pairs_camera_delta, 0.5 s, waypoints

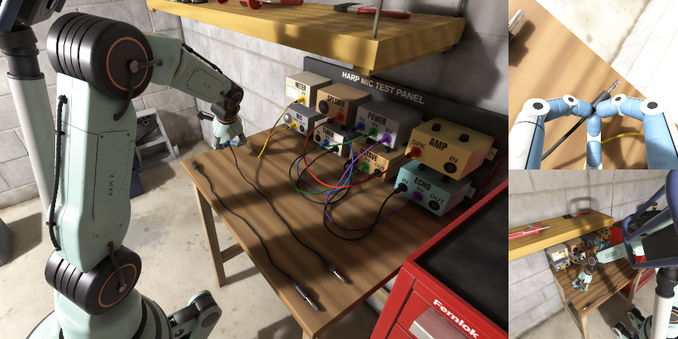R -84 -86 934, -3 43 90, 76 -58 30, 6, tips 0 -10 132, 11 7 130, -8 6 132. Base. Camera 535, -6 -80 -60

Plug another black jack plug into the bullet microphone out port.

position x=+47 y=-33 z=+15 rotation rx=+2.6 ry=+29.9 rz=+18.0 grip=-6 thumb thumb_x=+0 thumb_y=+7 thumb_z=-4 index index_x=-7 index_y=-4 index_z=-4 middle middle_x=+9 middle_y=-7 middle_z=-7 | base forward=+0 left=+0 turn_left=+0.0
